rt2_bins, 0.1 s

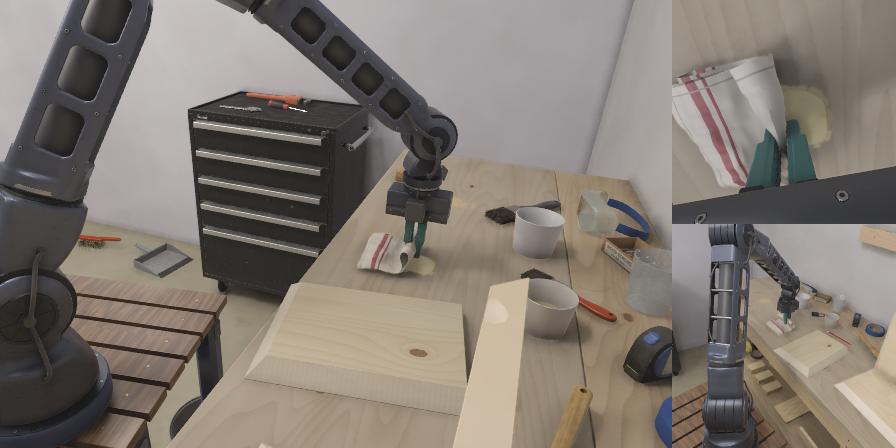R 704 241 1029, -1 0 -100, 99 -17 -1, 8. Camera 680 -585 1471, -13 89 -44, 99 17 4

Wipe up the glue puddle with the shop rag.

0 133 127 130 128 128 128 242
